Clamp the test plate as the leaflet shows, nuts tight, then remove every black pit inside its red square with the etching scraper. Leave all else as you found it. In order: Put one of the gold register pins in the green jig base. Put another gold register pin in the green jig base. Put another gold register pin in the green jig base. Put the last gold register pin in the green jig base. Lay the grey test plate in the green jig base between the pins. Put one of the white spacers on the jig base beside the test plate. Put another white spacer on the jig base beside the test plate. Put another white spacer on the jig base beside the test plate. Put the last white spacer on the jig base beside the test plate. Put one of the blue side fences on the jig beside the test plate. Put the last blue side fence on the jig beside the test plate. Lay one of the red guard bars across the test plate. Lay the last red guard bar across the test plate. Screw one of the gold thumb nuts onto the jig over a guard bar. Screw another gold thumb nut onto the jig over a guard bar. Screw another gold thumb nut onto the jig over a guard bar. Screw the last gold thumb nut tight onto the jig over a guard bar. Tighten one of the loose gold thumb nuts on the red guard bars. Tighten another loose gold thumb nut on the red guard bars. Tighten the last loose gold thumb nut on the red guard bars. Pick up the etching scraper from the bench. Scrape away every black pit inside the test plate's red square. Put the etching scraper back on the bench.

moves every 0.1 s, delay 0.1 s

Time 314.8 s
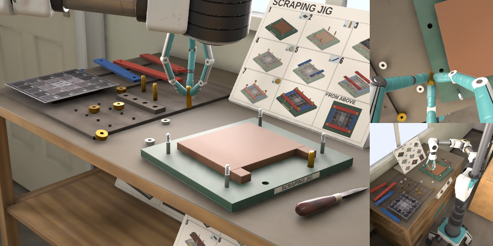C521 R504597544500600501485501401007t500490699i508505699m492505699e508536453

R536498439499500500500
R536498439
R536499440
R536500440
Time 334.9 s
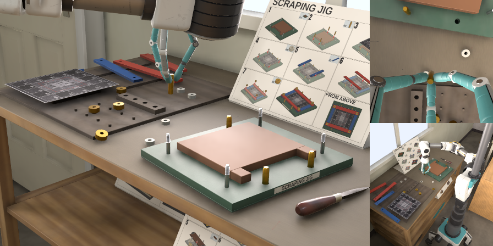C521 R492597566501600501402501481007t500488699i509505699m493504699e509540477

R518513438499532500500
R515523446499530500500
R511531457499527500500
R506533473499521500500
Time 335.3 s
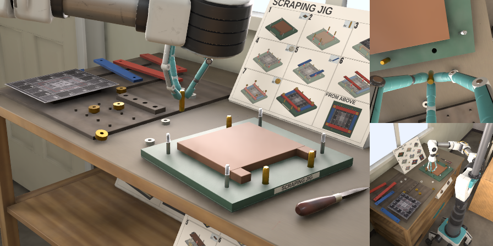C521 R498602547500600500401500516007t500488699i509505699m493504699e507543458

R503529486499514500500
R500519496
hold
R498502500500501500500
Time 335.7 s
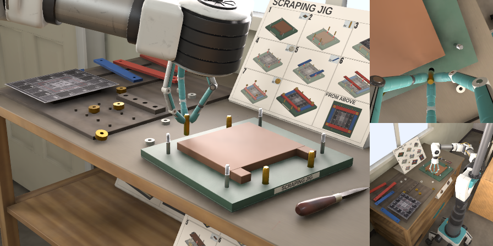C521 R500611541500600499405500532007t500488699i509505699m493504699e506546454

hold
R499499500
hold
R499500500
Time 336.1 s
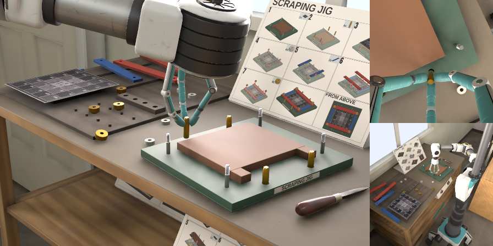C521 R500611541500600500405500532007t500488699i509505699m493504699e506546454

R498503500
R498504500
R498505500
R499504500
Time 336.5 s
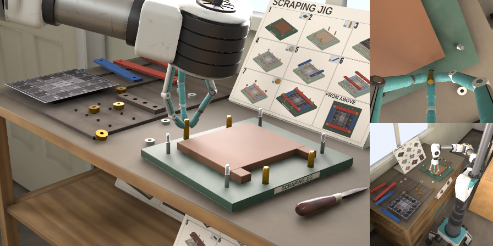C521 R500613541500600500405500532007t500488699i509505699m493504699e506547454

R499504500
R499503500
hold
hold
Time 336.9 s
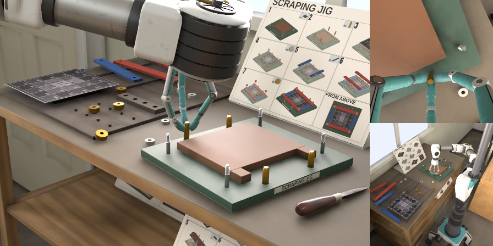C521 R500614541500600500405500532007t500488699i509505699m493504699e506547453

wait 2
R498504500
R498508500
R498509500
hold
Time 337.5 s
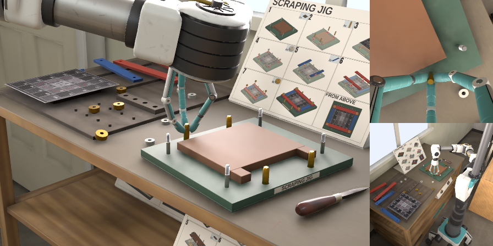C521 R500616541500600500405500532007t500488699i509505699m493504699e506548453

hold
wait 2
Rt500503499i496497498m504497498
Rt500499500i500500501m500500501
Ri501500500m499501500
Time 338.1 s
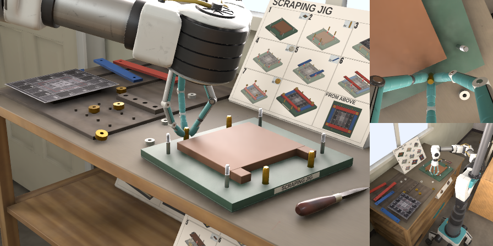C521 R500617541500600500405500532009t500487699i509505700m492504700e505548453

R499497500t500499500i501501500m499501500
R499487500t500498500i502501499m498501499
R499475501t500497500i502501500m498501500
R498463501t500492500i508504500m491505500
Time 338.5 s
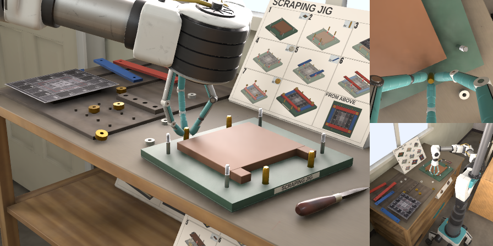C521 R500614541500600500405500532014t500484699i512507699m490505699e506547453

R498458500t500494500i507504500m491505500
R498460500t500497500
R498468500
R499479500
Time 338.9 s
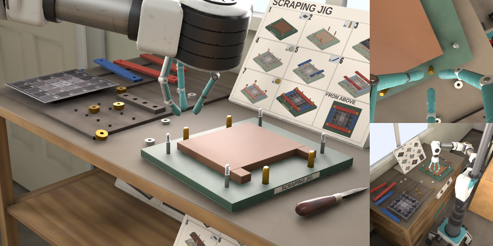C521 R500602541500600500405500532029t500479699i518510699m482510699e507543454

hold
hold
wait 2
Rt500496501i503502501m497502501
Rt500478505i519511505m481511505
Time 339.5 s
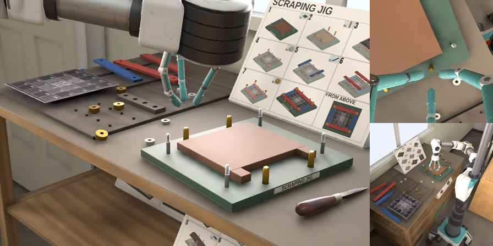C521 R500599541500600500405500532030t500479699i519510699m481510699e507542455

Rt500457505i542524505m458524505
Rt500440500i554531499m446531499
Rt500454496i544526495m456526495
Rt500471495
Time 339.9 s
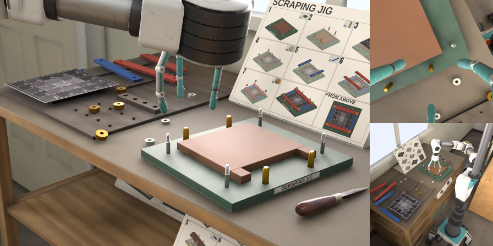C521 R500600541500600500405500532145t500421703i569539703m431539703e507542455

hold
Rt500496499
hold
R498496501t500506500i495497500m505497500
R498491501t500511500i490494500m510494500
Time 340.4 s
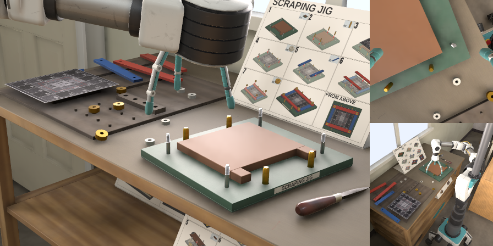C521 R500600541500600500405500532175t500404700i583548700m417548700e507542455

R498489501t500512500i491495499
Rt500511500i492495499m508495499
Rt500511500i491495500m509495500
Rt500511500i490494500m509495500
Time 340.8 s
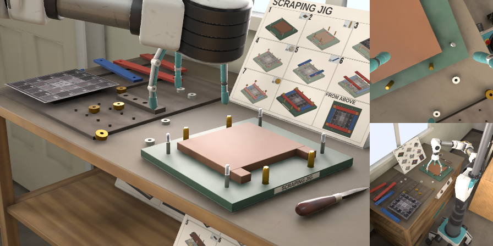C521 R500597541500600500405500532149t500420700i570541700m430541700e507541455

Rt500511500i490494500m510494500
Rt500511500i490494500m509495500
Rt500511500i490494500m509495500
Rt500511500i490494500m510494500
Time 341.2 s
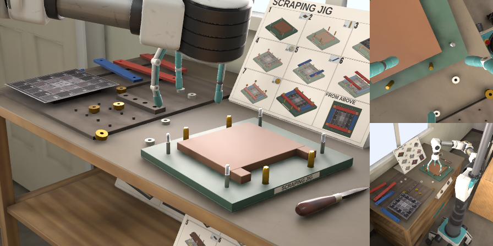C521 R500597541500600500405500532119t500435700i557533700m442534700e507541455

Rt500511500i490494500m509494500 B497502502
Rt500512500i490494500m510494500 B491507507
R498498500t500512500i490494500m510494500 B481513513
Rt500512493i490494496m510494500 B472519520
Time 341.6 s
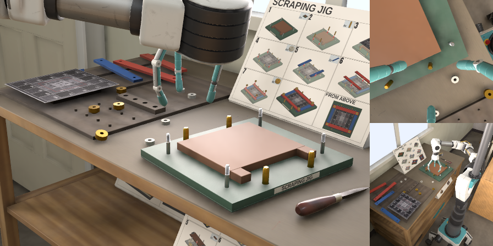C521 R497597542499600500405500531089t500451700i544525700m454526700e504541458

Rt500512481i490494486m510494491 B464525526
Rt500512471i490494476m511494480 B457530531
Rt500511477i490495474m510494470 B450534535
Rt500511488i491495483m509495478 B445536539
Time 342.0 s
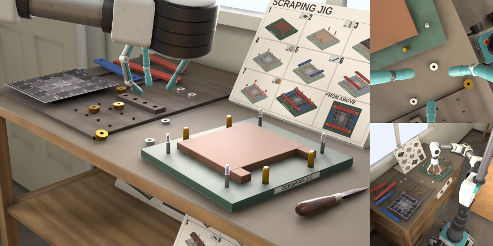C521 R475597551500600500403500523053t500468674i529516679m470517684e488541468

Rt500510497i491495493m508496489 B442538542
Rt500506499i493496498m508496497 B440539543
Rt500505500m505497500 B439539543
Ri496498500m505497500 B441538542
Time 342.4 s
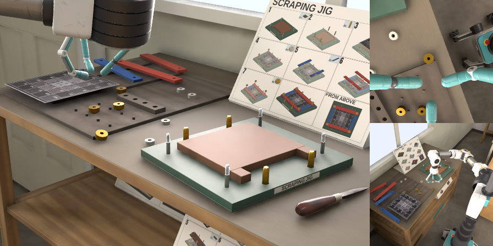C521 R441597560500600499401500512030t500479667i518511668m481511668e463541479

Rt500501499i498499499m502499499 B444537540
Rt500506496i492495496m507496496 B448534537
Rt500501500i499499500m501499500 B454531533
Rt500504499i496498499m504497499 B461526528
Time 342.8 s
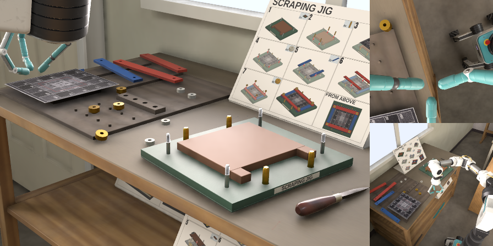C521 R408597565500600499400500501017t500485665i512507665m487508665e440541485

Rt500498502i503502502m498501502 B469521522
B477515516
B487509510
hold
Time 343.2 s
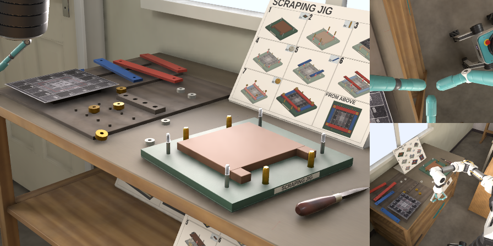C521 R390597565500600500400500495020t500483667i514508667m485508667e429541487

hold
hold
hold
hold
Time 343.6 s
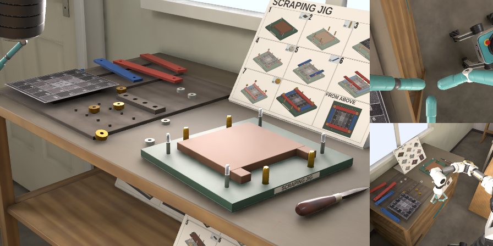C521 R391597565500600500400500495021t500483667i515509667m485508667e429541488

hold
hold
hold
hold
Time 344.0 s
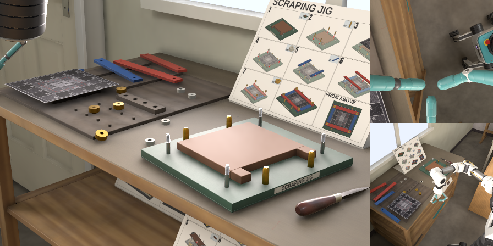C521 R390597565500600500400500495021t500483667i515509667m485508667e429541488

hold
R498499500
R495500501501499501500
R490501503501499503500
R484503505502498506500e500501498
R478504508503497508500e500501499
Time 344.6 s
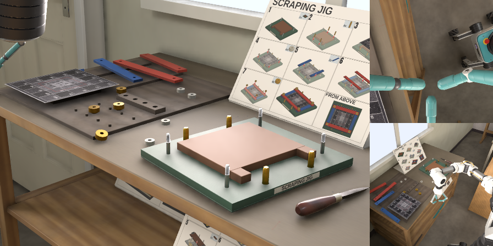C521 R388597566497600500400497494021t500483667i515509667m485508667e429542489

R472506511505496510500e501500497
R466506513506495513500e500502498
R460506515507495516500e500503497
R455504517508495518500e500503497
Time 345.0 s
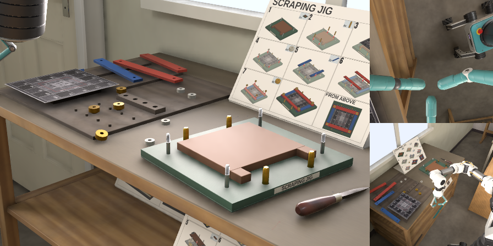C521 R377600571484599505402485488021t500483667i515509667m485508667e429542489

R450503519509496520500e500504497
R446500520511497522500e499505498
R444496523511499524500e500505497
R444492525512501526500e500506496
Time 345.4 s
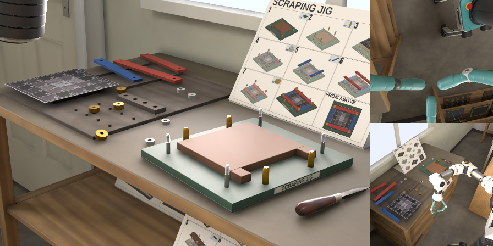C521 R359600578462591514408465482021t500483667i515509667m485508667e429543490

R445488528512504527500e500506496
R449485532513507528500e500506495
R454481535513510529500e500507494
R463480540513514528500e499508496
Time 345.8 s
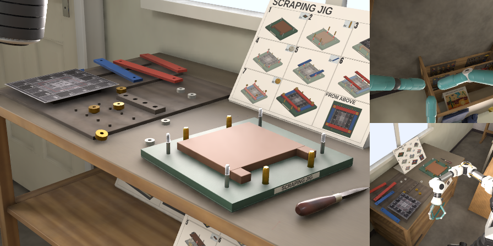C521 R341595588438573528421441480021t500483667i515509667m485508667e428544490

R473480544513518527500e499508496
R485482548511522526500e499508496
R497485551510526524500e499509496
R509490553508530522500e498510498
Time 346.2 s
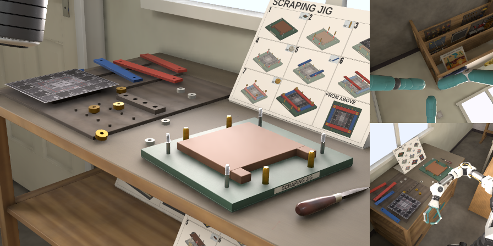C521 R334587605429549550438423487021t500483667i515509667m485508667e428545491

R518495553506533521500e498511499
R524499550502536520500
R527503546499537520500
R527504542496538521500e494515508
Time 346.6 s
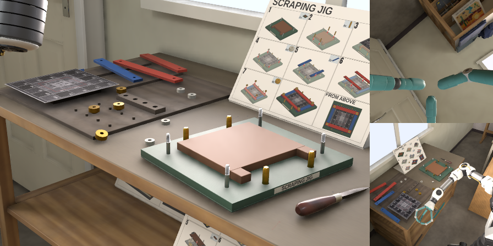C521 R341585623443532576455411504021t500483667i515509667m485508667e427547492

R522504536494538523500e492517512
R517504529492538525500e491517516
R511505521491537527500e489516520
R506505514490536527500e488514524
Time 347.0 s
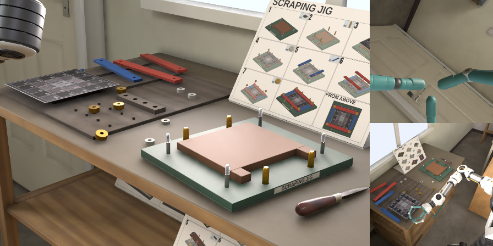C521 R350586635470527591486404524021t500483667i515509667m485508667e424552498

R504507507489534527500e488511524
R504510501488533524500e488508526
R506515494488532521500e489504525
R509518488487531516500e490498525
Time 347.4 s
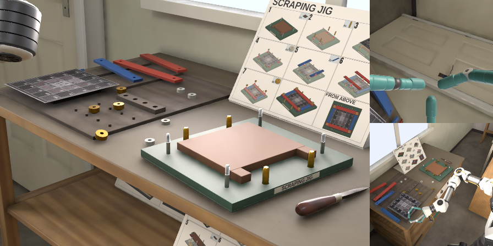C521 R354590637495534594524409534021t500483667i515509667m485508667e420555506

R513520481487530511500e491493524
R517520476486528506500e492490522
R521519472486526501500e494485521
R524517469486524498500e495483519
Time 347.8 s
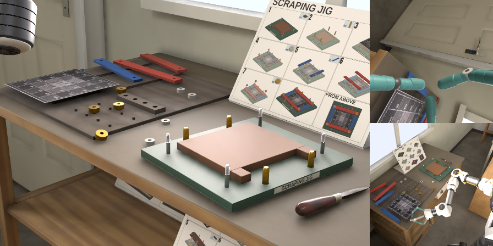C521 R361598629520548585544418536021t500483667i515509667m485508667e418552513

R525513468487522495500e496482517
R526510467487520493500e495482516
R525506467488518491500e496480515
R524503469489516490500e496480514
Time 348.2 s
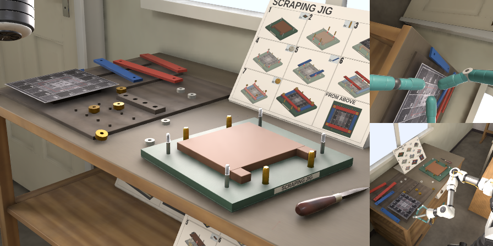C521 R371603618541557571548420537021t500483667i515509667m485508667e416546519

R521500471491514490500e497483511
R518498475492512491500e497487509
R516497478494510492500e497490507
R513496482495508494500e499491504
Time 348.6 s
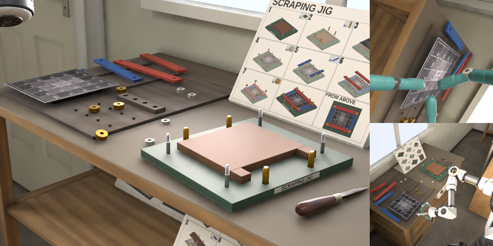C521 R379603609556558559545419538021t500483667i515509667m485508667e415542522

R509497487496506495500e499492504
R505497491
hold
hold
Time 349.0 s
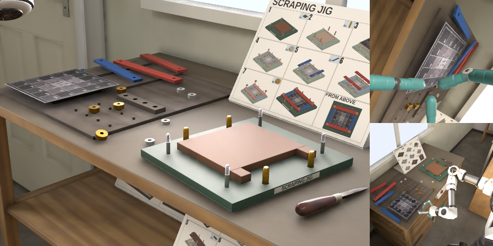C521 R382602605561558554543418538021t500483667i515509667m485508667e415540523

R499498499500501500500
hold
hold
hold
R499499500t500506505
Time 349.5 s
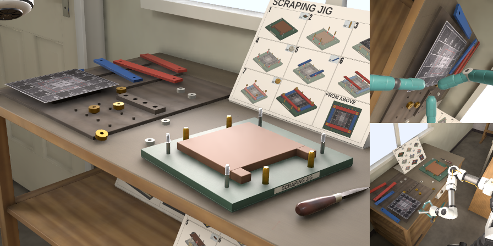C521 R382602605561558554544418538021t500483667i515509667m485508667e415540524

hold
Rt500506505
Rt500507505
Rt500507505
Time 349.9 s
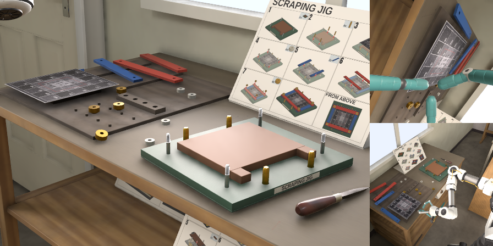C521 R382602605561558554544418538017t500490673i515509667m485508667e415540524

Rt500507504
Rt500507504
Rt500507504
Rt500507504
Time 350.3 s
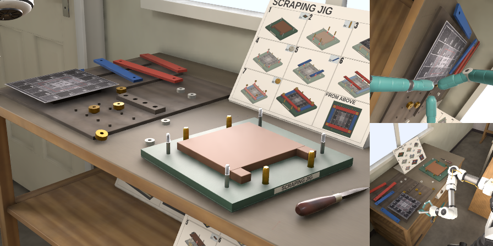C521 R382602605561558554544418538010t500500680i515509667m485508667e415540523

Rt500507503
Rt500508503
Rt500508503
Rt500503504
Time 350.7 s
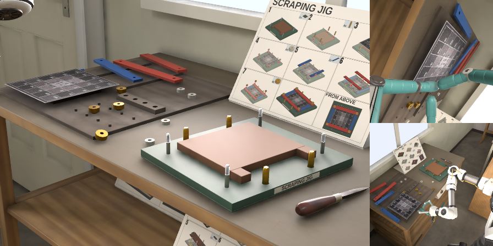C521 R382602605561558554544418538016t500510684i515509667m485508667e415540523

Rt500497506
R500506501t500493507
R502518504t500492506
R504530507500499499500t500493505e498513499
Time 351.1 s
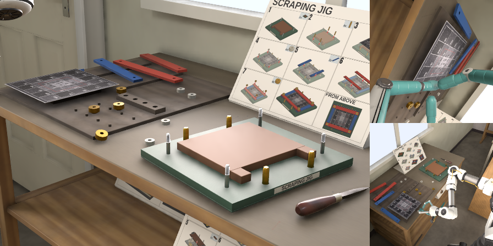C521 R382603605561558554544418538014t500506692i515509667m485508667e415541523

R506538509e497514500
R507541510
R508542511500499500500
R513535514500498500500
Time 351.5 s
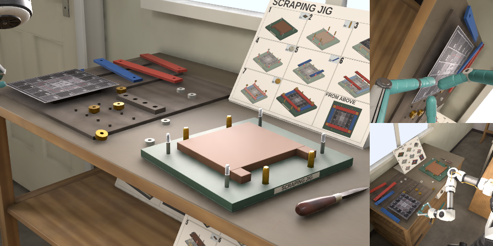C521 R385615608562557554543418538010t500501696i515509667m485508667e413546524

R520524520e502505495
R527512525e504496496
R531504529e504490498
R530500529
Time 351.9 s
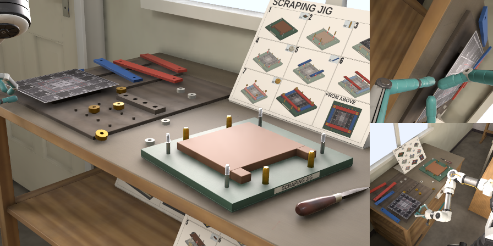C521 R391623614561557555542418539010t500501696i515509667m485508667e413547523

R527498525
R519498518
R511498510
hold
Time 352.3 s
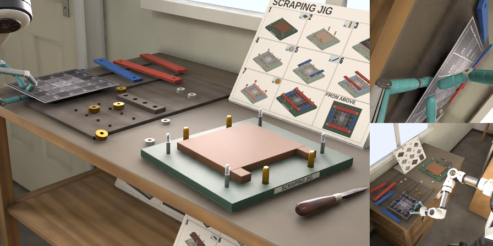C521 R400623622561557555542418539010t500501696i515509667m485508667e414545523

hold
hold
R499499500
Rt500517492
Rt500521489
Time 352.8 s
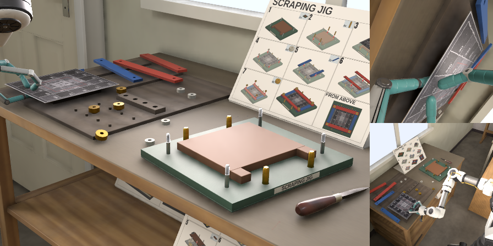C521 R401623623561557555542418539011t500501696i515509667m485508667e414545523

Rt500520489
Rt500522486
Rt500522486
hold
Rt500519488i500496501m500496501
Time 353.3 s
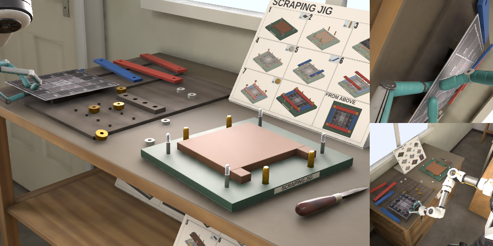C521 R401624623560558555543418539021t500513691i515512666m485512667e414545523

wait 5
R498496500
hold
hold
hold
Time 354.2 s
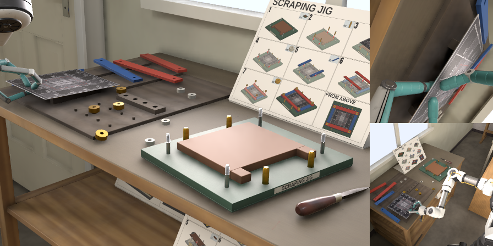C521 R401623623560558555543418539020t500512691i515512667m485512667e414545523

R498483499
R498468499e506483497
R498450499e508473496
R498440499e508467496
R497434499e508466494
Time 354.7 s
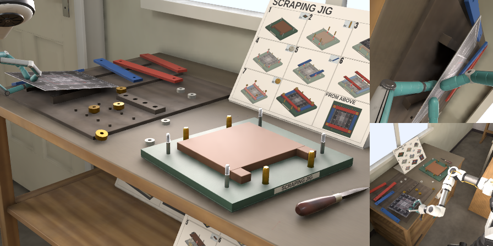C521 R401614623560558555543418539020t500510692i515513667m485513667e416538522

R497432499e507465494
R498432498500499499500e506465493
R498436498499497499500e508465488
R499447496495492500500e512466479
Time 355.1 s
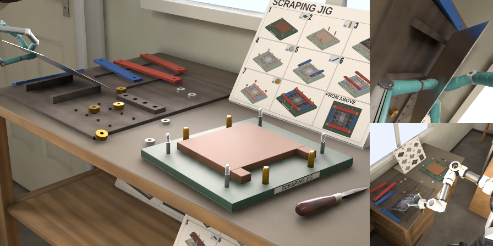C521 R400593623560558555543419540020t500506694i515516669m485516669e418527519

R501459493490486502500e514468472
R502470489487481503500e517473463
R503475485487478504500e519475456
R503480482488476504500
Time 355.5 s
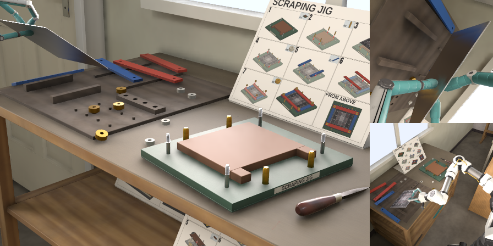C521 R401582621549566556538425555020t500506694i514515668m485515669e423517510

R503483479489475505500
R504487478490475504500
R504489477492474504500
R504491476494474504500
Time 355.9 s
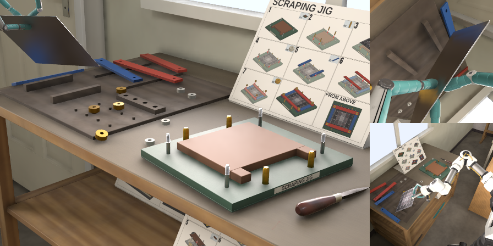C521 R401578615529576557524436573020t500506694i514515668m485515669e428512494

R504492476495474505500
R504494476496473505500
R505495477497473505500e504498457
R505497477499473504500e503500458
